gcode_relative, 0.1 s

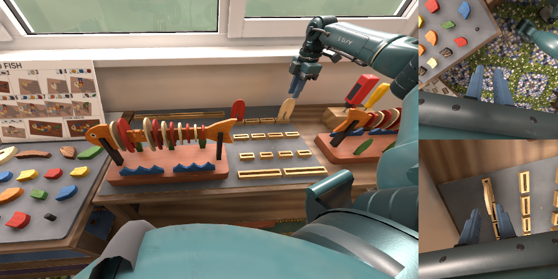R 479 -568 877, 0 0 -100, -94 34 0, 26. L 343 311 990, 1 1 -100, -92 -39 -1, 17. Base. Head -24 45. Camera 104 -33 1173, 65 -29 -71, -41 -91 0

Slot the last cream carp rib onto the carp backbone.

T1 G91 G1 X-0.1 Y-0.3 Z-3.2
